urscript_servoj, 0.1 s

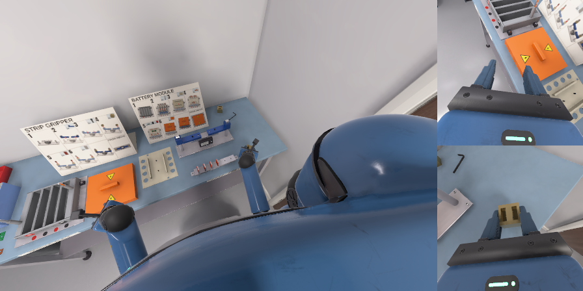R joints 13 -17 113 -28 -54 -143, 450 -392 58, 56 -53 -64, -68 -73 0, 40. L joints 0 -23 142 -37 -87 -134, 364 352 181, 43 61 -67, 82 -57 0, 59. Torso joints 745. Base. Camera 94 -29 809, 51 -22 -83, -41 -91 0
servoj([0.2350, -0.2884, 1.9739, -0.4907, -0.9395, -2.4871]) # right
rq_move(147) # right
servoj([0.0054, -0.4013, 2.4702, -0.6506, -1.5135, -2.3363]) # left
rq_move(95) # left
set_torso([0.745])
set_base([0.000, 0.000, 0.0000])

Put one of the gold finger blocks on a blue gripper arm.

servoj([0.1178, -0.1602, 2.0030, -0.6216, -1.2131, -2.3237]) # right
rq_move(255) # right
servoj([0.0062, -0.3999, 2.4685, -0.6499, -1.5132, -2.3370]) # left
